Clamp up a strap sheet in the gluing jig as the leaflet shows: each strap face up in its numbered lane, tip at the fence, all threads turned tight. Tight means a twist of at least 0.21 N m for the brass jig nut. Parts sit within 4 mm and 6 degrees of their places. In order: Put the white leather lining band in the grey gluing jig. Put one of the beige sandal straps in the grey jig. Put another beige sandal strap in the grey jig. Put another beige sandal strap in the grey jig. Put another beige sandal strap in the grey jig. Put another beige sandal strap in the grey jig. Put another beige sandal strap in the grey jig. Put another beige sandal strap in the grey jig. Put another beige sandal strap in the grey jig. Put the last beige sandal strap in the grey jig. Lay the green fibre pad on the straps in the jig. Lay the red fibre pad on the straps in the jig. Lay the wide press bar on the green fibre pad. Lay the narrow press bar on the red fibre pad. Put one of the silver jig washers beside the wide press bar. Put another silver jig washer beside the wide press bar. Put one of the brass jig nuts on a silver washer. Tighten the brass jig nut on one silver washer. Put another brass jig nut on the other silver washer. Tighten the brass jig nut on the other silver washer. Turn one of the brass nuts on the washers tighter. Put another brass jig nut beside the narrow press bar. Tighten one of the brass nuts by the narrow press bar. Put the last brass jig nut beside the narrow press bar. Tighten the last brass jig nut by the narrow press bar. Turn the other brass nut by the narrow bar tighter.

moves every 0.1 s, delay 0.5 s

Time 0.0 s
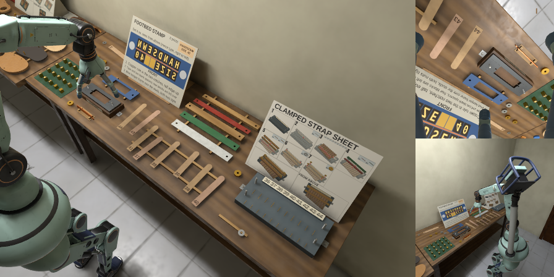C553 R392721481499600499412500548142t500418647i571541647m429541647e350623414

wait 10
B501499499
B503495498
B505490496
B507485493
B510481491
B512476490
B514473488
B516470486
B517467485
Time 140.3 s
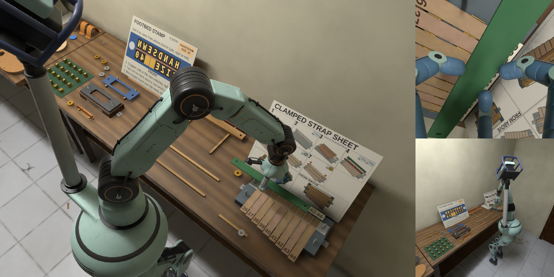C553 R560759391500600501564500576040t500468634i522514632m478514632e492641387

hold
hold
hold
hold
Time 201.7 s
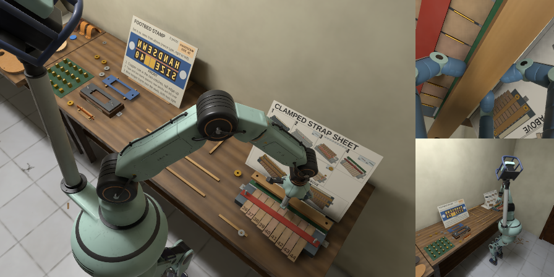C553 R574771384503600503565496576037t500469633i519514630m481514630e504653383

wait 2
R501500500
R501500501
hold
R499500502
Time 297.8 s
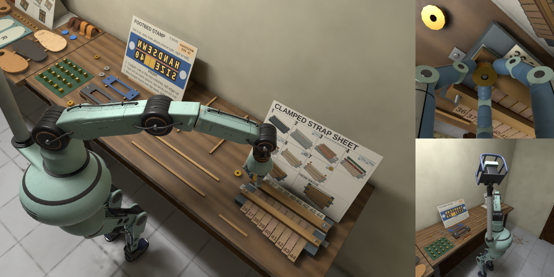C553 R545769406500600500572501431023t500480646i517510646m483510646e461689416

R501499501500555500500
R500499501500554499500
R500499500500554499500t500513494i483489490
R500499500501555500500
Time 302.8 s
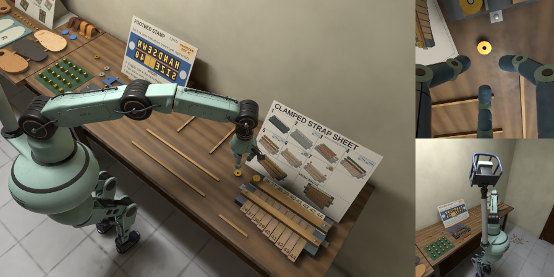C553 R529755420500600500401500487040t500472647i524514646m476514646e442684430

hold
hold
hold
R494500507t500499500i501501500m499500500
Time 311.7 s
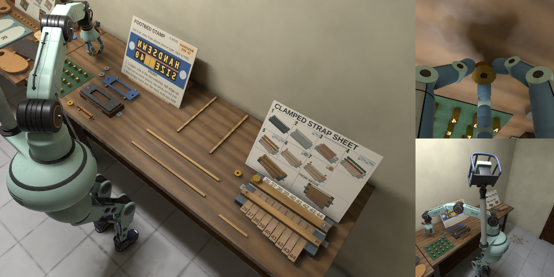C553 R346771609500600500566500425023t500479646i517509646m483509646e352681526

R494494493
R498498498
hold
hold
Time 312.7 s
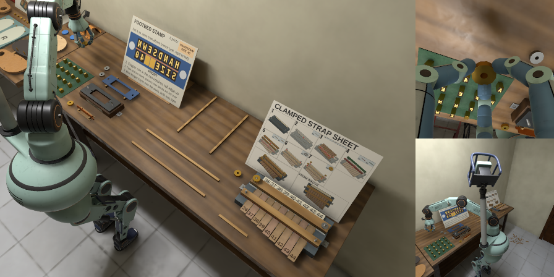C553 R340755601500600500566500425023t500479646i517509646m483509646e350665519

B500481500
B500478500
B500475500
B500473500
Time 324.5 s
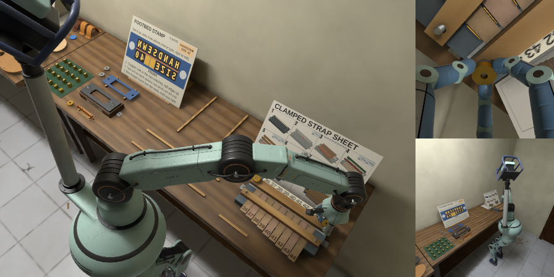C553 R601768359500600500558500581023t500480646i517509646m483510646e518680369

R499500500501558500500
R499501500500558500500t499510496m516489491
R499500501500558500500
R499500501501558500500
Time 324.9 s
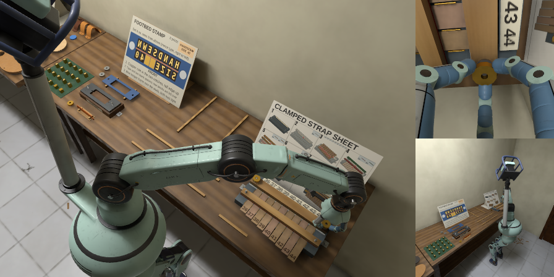C553 R601768359500600500600500506023t500480645i517509646m483511646e518680369

R499500501501558500500
R499500501501559500500
R500500501501559500500
R500500501500558500500t499511495i482493491m515488491
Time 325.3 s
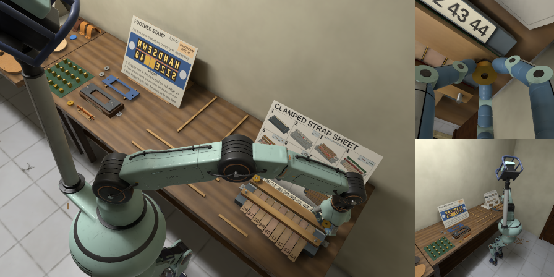C553 R601768359500600500568500426023t500480645i518508646m484511646e518680369

R500500501500558500500
R500500501501558500500
R500500501501559499500
R500500501500554500500
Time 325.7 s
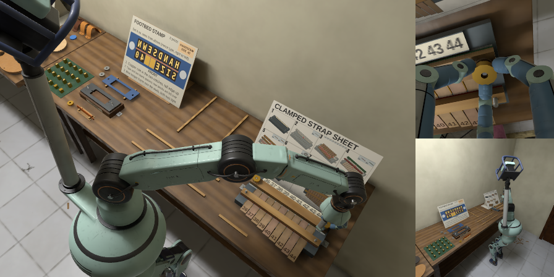C553 R601768359500600500486500401023t500479646i518508646m484510646e518680369

R500500501500534500500
R500500500500512500500
R500500500
R501500500500500500500
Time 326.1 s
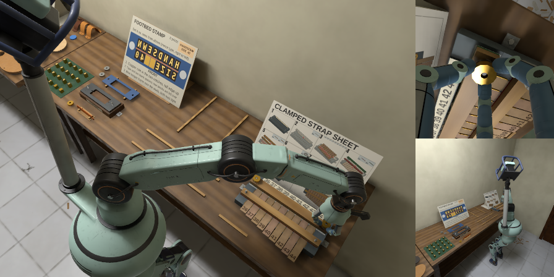C553 R601768359500600500415500448023t500479646i517509646m484509646e518680369

hold
Rt499511496m515490492
Rt499508497i487494494m512492494
Rt500503499i496498498m504497498
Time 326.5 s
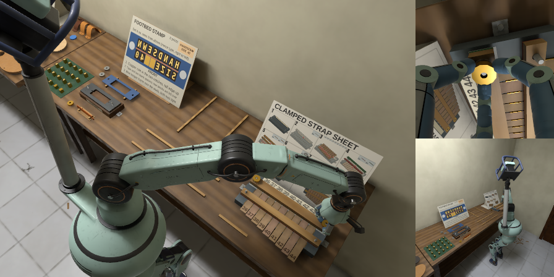C553 R601768359500600500401500487023t500479646i517509646m483509646e518680369

R500500500500499500500t500499500i501500500m499500500
R500501500500497500500t500497500i503502500m498501500
R500501500500492500500t500496500m497501500
R500500500500473500500i502501500
R500500500500453500500t500500499
R500500500499444500500t500501500i502501500m498502500
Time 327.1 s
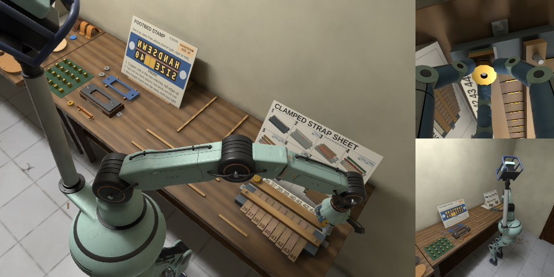C553 R601768359500600500401500486025t500479646i518509646m483510646e518680369

R500500500499442500500t500500501i502502500
R500500500500443500500t500499501
R500500499500443500500m499501500
R500500499499441500500t500499500
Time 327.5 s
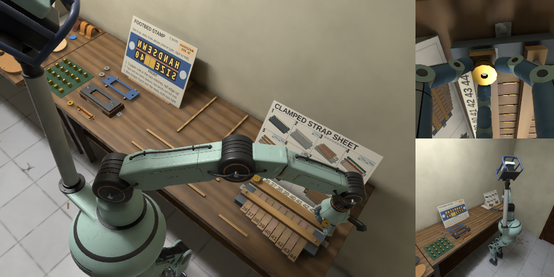C553 R601768359500600500409500458031t500475646i520511646m480511646e518680369

R500500500499442500500
R500500501500442501500
R500500500500442501500
R501500500499443500500
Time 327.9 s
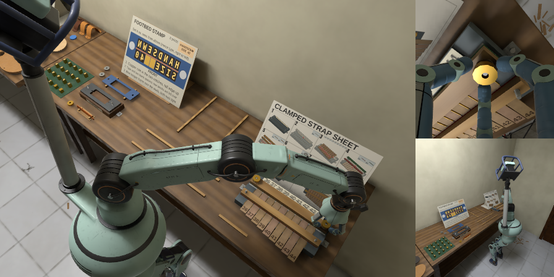C553 R601768359500600500474500403034t500475647i522512646m478512646e518680369

R500500500499443500500
R500500500500442500500
R500500500500442500500
R500500500499441500500
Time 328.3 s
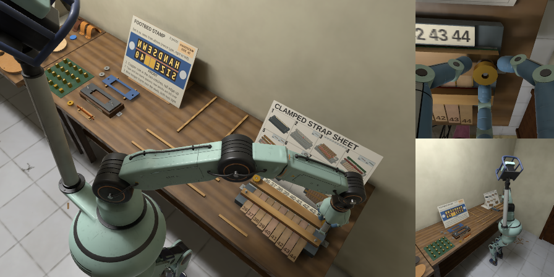C553 R601768359500600500559500419035t500474647i522513646m478513646e518680369

R500500500499441500500
R500500500499442501500
R500500500499442501500
R500500500500442500500
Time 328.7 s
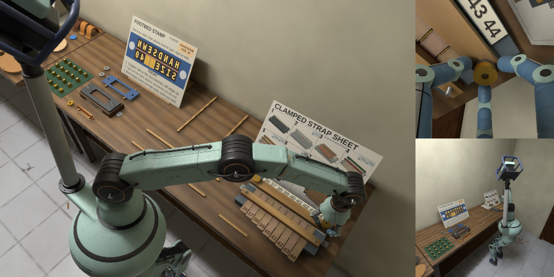C553 R601768359500600500600500493035t500474647i522513646m478513646e518680369

R500500500500443500500
R500500500499442500500
R500500500499442500500
R500500500499442500500
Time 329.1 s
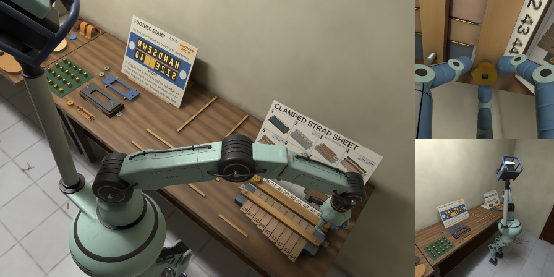C553 R601768359500600500568500573035t500474647i522513646m478513646e518680369

R500500500499442500500
R500500500500442500500
R500500500500446500500
R500500500499467500500
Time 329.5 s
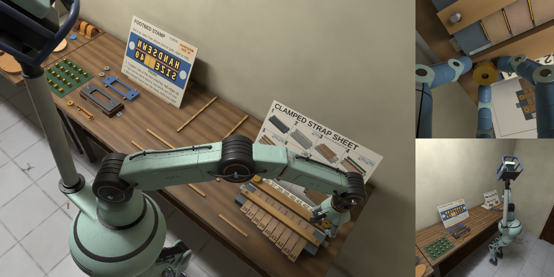C553 R601768359500600500487500599035t500474647i522513646m478513646e518680369

R500500500499487500500
hold
hold
R500500500500501500500t500505500i496498500m504498500
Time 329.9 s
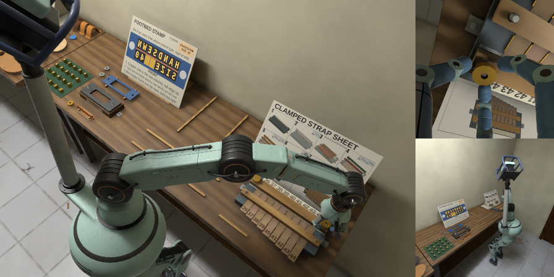C553 R601768359500600500416500554035t500474647i522513646m478513646e518680369

hold
R500500500500501500500t500505500i496498500m504498500
R500500500500502500500t500504500i496498500m504498500
R500500500500503500500t500505498i495497498m506497498
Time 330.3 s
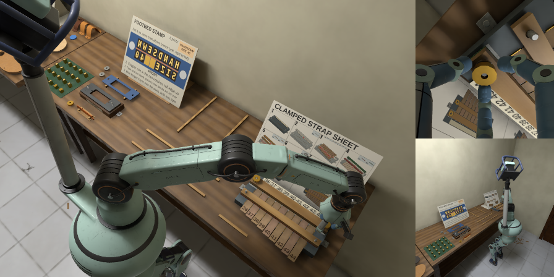C553 R601768359500600500406500535035t500474647i522513646m478513646e518680369

R500500500500507500500t500509496i490494495m510494495
R500500500501526500500t500510495i488493493m513492493
R500500500501547500500m512492493
R500500500501556500500t500510495i487494493
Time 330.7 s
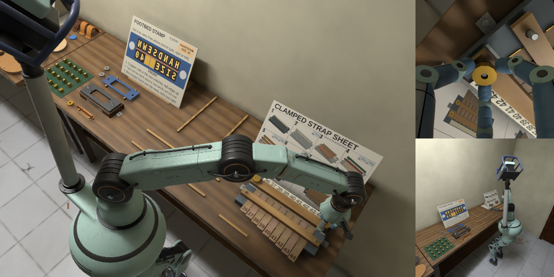C553 R601768359500600500407500537027t500479647i519511646m481511647e518680369

R500500500500558500500t500511495i486493493m514490492
R499500500500558500500t500513494i484492492m515489491
R500499500501559500500t500513494i483491491m516489491
R500499500501558500500
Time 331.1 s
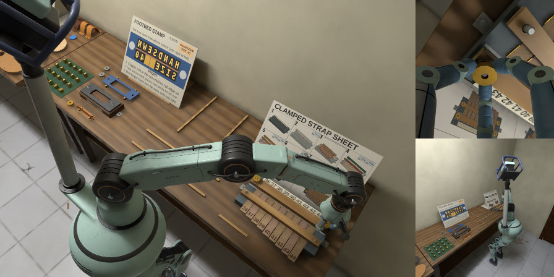C553 R601768359500600500421500562024t500480646i518510646m483511646e518680369

R500500500500558500500
R500500500500558500500
R500499500501558500500
R500499500501558499500
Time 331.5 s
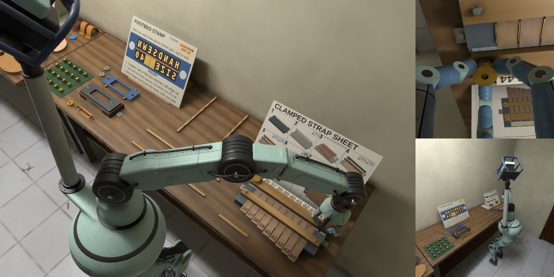C553 R601768359500600500498500600023t500480646i517510645m483510646e518680369

R500500500500558499500
R500500500501558500500
R500499500501558500500
R500499500501558500500
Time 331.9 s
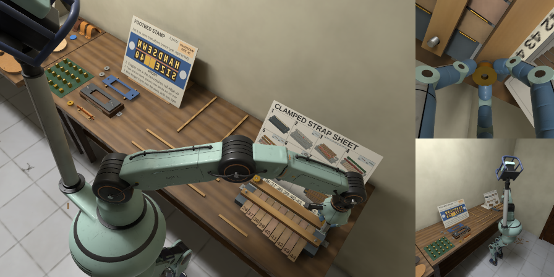C553 R601768359500600500576500565023t500480646i517510645m483510646e518681369

R500500500500557500500
R500500500500558500500
R500499500500558499500
R499500500501558499500i483492491m516488490
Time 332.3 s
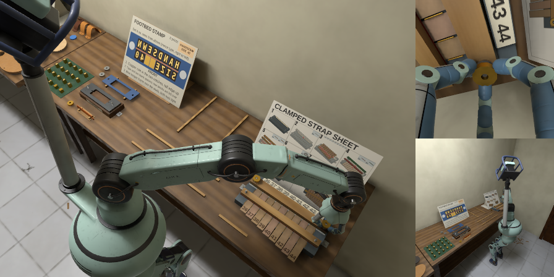C553 R601768359500600500598500482023t500480646i517510645m483510646e518681369

R499500500501558499500
R500499500500558500500
R500499500500559500500
R500500500501558500500
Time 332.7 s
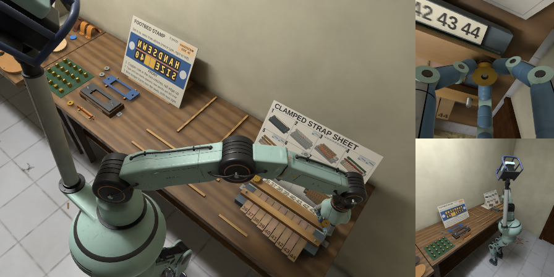C553 R601768359500600500549500413023t500480646i517510645m483510646e518681369

R500500500501558500500
R500499500500559500500
R500499500500555500500
R500500500500534500500
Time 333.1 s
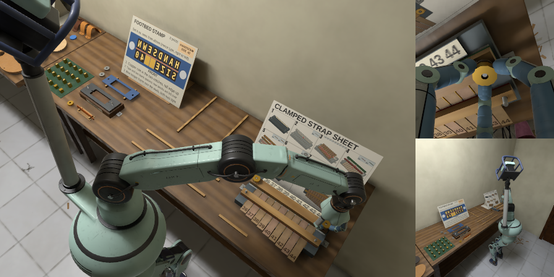C553 R601768359500600500464500407023t500480646i517510645m483510646e518680369

R499500500500512500500
hold
R500499500t500512495i486493493m513491493
Rt500510496i488494495m511492494
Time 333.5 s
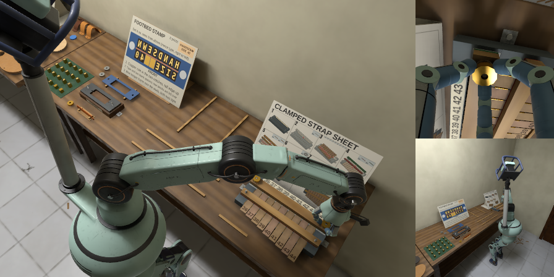C553 R601768359500600500405500468023t500480646i517510645m483510646e518681369

Rt500509496i489495495m510492494
hold
hold
hold
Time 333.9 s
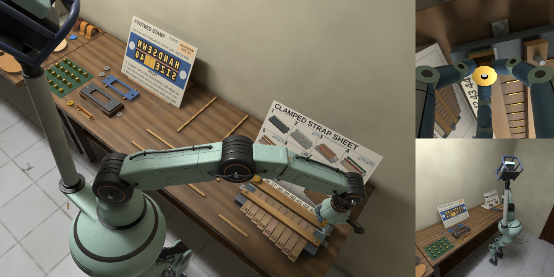C553 R601768359500600500401500487024t500480646i517510646m482510646e518681369

R499499500
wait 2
Rt500508497i491495496m509494496
R500499500500499500500t500503499i497498499m503498499
R500499500500497500500t500499500i501501500m499501500
R500499500500492500500t500497500i503502500m497501500
R500500500500473500500t500497500m497501500
R500500500499453500500
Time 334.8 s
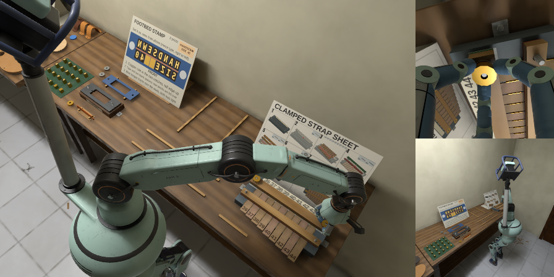C553 R601768359500600500401500487024t500480646i517510646m482509646e518680369

R500500500499444500500t500498500i502501500m499501500
R500500501500443500500m499502500
R500500500500442500500i502501500
R500500500499442500500t500499500
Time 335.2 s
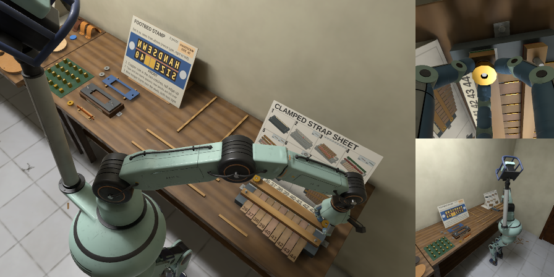C553 R601768359500600500405500468030t500477646i519511646m480510646e518680369

R501500500499442500500
R501500500500442500500
R500500499500442501500
R499500500499442501500
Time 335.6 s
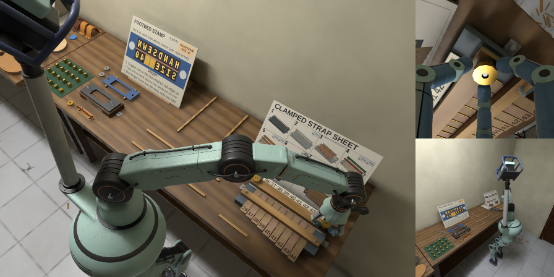C553 R601768359500600500462500407034t500475647i521512646m478512646e518680369

R500500500499441500500
R500500500500442500500
R500500500500442500500
R500500500499442500500
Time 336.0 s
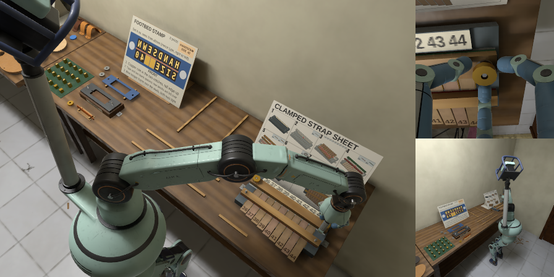C553 R601768359500600500547500412035t500474647i522513646m478513646e518680369

R500500500499442500500
R500500500499442501500
R500500500499442501500
R500500500500442500500
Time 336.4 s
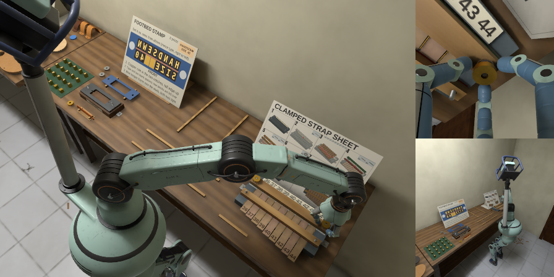C553 R601768359500600500598500481035t500474647i522513646m478513646e518680369

R500500500500442500500
R500500500499442500500
R500500500499441500500
R500500500499442500500
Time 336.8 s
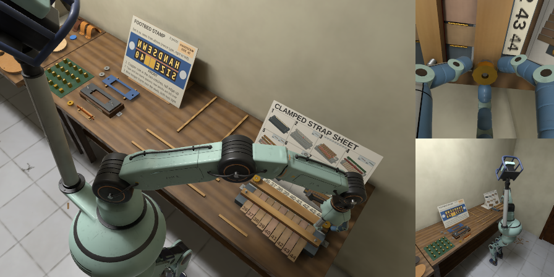C553 R601768359500600500577500564035t500474647i522513646m478513646e518681369

R500500500499442500500
R500500501499442500500
R500500500500442501500
R500500500500446501500
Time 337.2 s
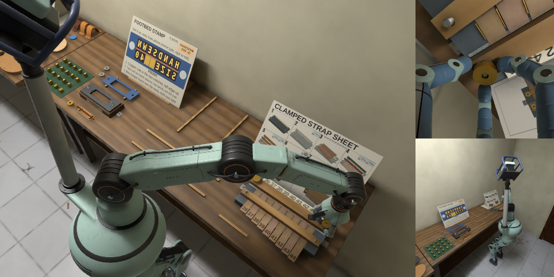C553 R601768359500600500500500600035t500474647i522513646m478513646e518680369

R500501500500467500500
R500500500500489499500
hold
hold
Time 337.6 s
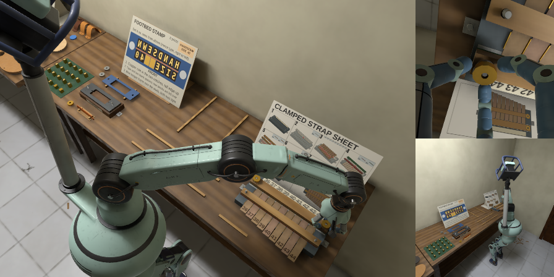C553 R601768359500600500422500563035t500474647i522513646m478513646e518681369

hold
hold
Rt500505500i497498500m504498500
hold
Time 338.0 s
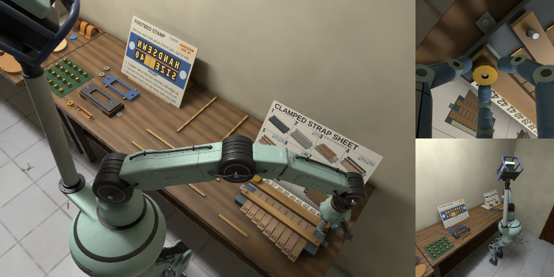C553 R601768359500600500407500538035t500474647i522513646m478513646e518680369

R500500500500501500500t500505500i497498501
Rt500504500i497498501m504498500
R500500500500502500500t500501500i497498500
R500500500500507500500t500504498i496498498m504497498
R500500500500527500500t500509495i489494494m511493494
R500500500500547500500t500515493i483491490m517489490
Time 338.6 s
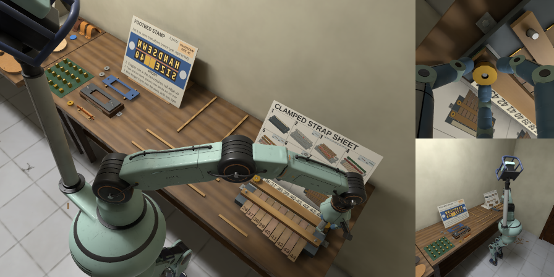C553 R601768359500600500408500538029t500478647i520512646m481511646e518680369

R500500500500555500500t500515493i482491490m517489490
R500500500501557500500
R500500500501558500500
R500499500501558500500
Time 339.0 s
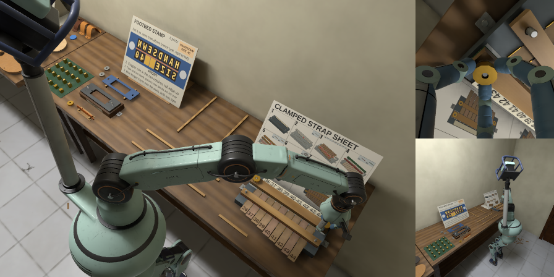C553 R601768359500600500412500548026t500479647i519510647m482511647e518680369

R500499500501559500500
R500500500501558500500
R500500501500558500500
R500499501500558500500
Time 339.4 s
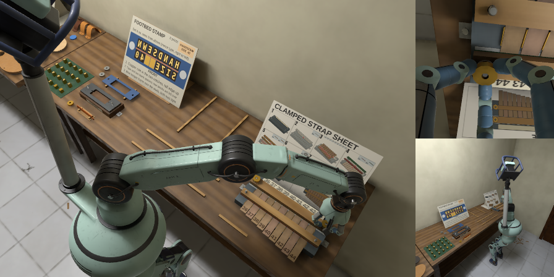C553 R601768359500600500476500597023t500481646i518510646m483510646e518681369

R500500500501558500500
R500500500501557500500
R500499500501558500500
R500500500500558499500
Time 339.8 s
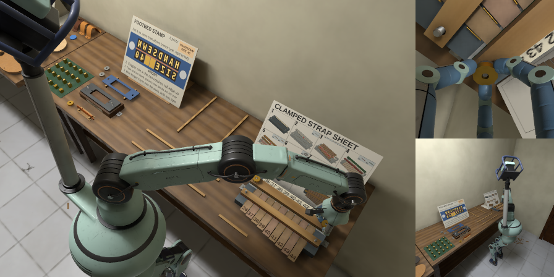C553 R601769359500600500561500580023t500481646i518510646m483510646e518681369

R500500500500558499500
R501499500501558500500
R501500500501558500500
R500500500500558499500
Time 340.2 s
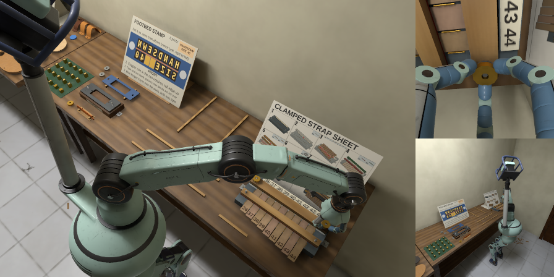C553 R601769359500600500600500504023t500481646i517510646m483510646e518681369

R500499500500558499500
R500500500501558500500
R500500500501558500500
R500499500500558500500
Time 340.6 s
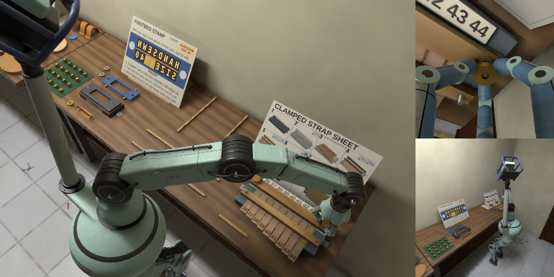C553 R601769359500600500567500425023t500481646i517510646m483510646e518681369

R500500500500558500500
R500500500500558499500
R500499500500558499500m516488490
R500500500500554500500
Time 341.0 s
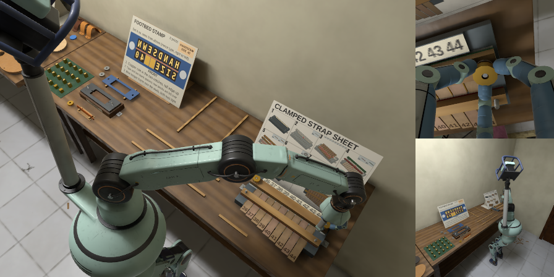C553 R601769359500600500485500401023t500481646i517510646m483510646e518681369

R500500500500533500500
R500499500500512500500
hold
Rt500509496i489494495m511492494
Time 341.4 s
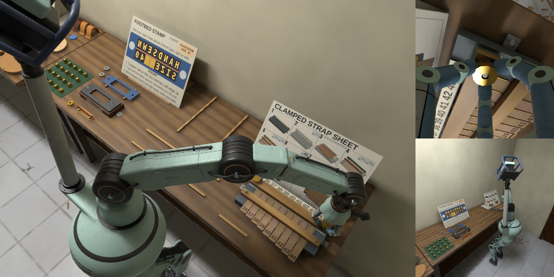C553 R601769359500600500414500449023t500481646i517510646m483510646e518680369

Rt500507497i492496496m509494495
R500500500500499500500t500503499i497498499m503498499
R500500500500498500500t500499500i501500500m499500500
R500500500500497500500t500497500i502501500m498501500
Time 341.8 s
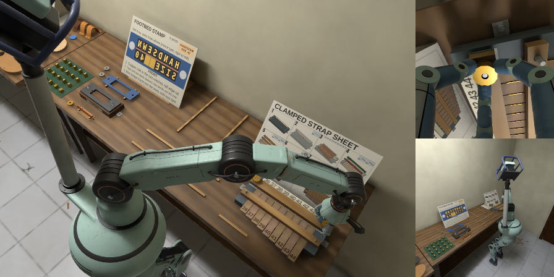C553 R601769359500600500401500488023t500481646i517510646m483510646e518681369

R500500500500493500500t500497500i503501500m497501500
R500500500500473500500
R500500500500453500500t500498500m499501500
R500500500499444500500t500498500i501501500m499501500
R500500500499442500500t500498500i501501500m499501500
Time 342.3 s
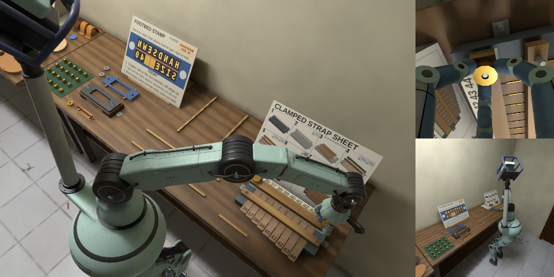C553 R601769359500600500401500486027t500479646i519511646m481510646e518681369

R500500500500441500500
R500500500500442500500t500499500
R500500500499442500500m499501500
R500500500499442500500
